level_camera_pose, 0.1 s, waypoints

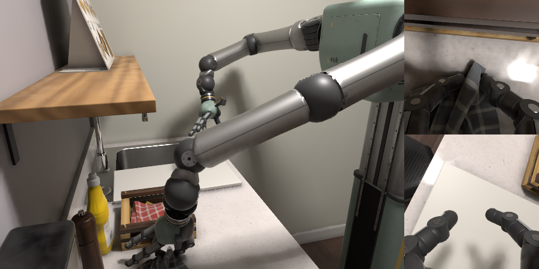R 42 392 1077, 13 80 -58, -73 -32 -60, 32, tips 0 -26 145, 23 102 129, 0 24 146, -23 100 132. L -89 534 605, -19 94 30, 96 11 26, 16, tips 0 19 145, 23 -103 129, 0 -15 147, -23 -103 129. Base. Camera 1465, 0 33 94, 100 1 0
R510598519513580442427468440032t500500500i500500500m500500500r500500500 L478634401481594530596511526016t500500500i500500500m500500500r500500500 B500500500

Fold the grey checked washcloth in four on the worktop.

R511598519513580442427468440032r500504496 L478634401481594530596511526001t500492500m500508500r500501501 B499500500
